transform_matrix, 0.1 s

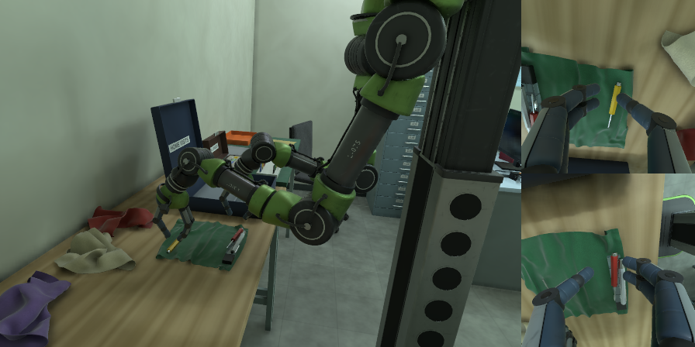R 443 -97 902, 0 2 -100, -100 7 0, 40, tips 0 -29 146, 12 28 147, -12 28 147. L 590 67 891, 1 -3 -100, 100 6 0, 23, tips 0 21 145, 12 -19 147, -12 -19 147. Base. Camera 219 847 1356, 15 -94 -31, -98 -18 5
right matrix: -0.069 -0.998 0.001 0.443 -0.997 0.069 0.024 -0.097 -0.024 0.001 -1.000 0.902; gripper: 0.040; thumb: 0.000 -0.029 0.146; index: 0.012 0.028 0.147; middle: -0.012 0.028 0.147
left matrix: -0.058 0.998 0.006 0.590 0.998 0.058 -0.030 0.067 -0.031 0.004 -1.000 0.891; gripper: 0.023; thumb: 0.000 0.021 0.145; index: 0.012 -0.019 0.147; middle: -0.012 -0.019 0.147
base: 0.000 0.000 0.000

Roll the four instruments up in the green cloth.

right matrix: -0.013 -1.000 0.001 0.436 -1.000 0.013 0.007 -0.075 -0.007 -0.001 -1.000 0.890; gripper: 0.041
left matrix: -0.096 0.995 0.004 0.573 0.994 0.097 -0.048 0.095 -0.048 -0.001 -0.999 0.904
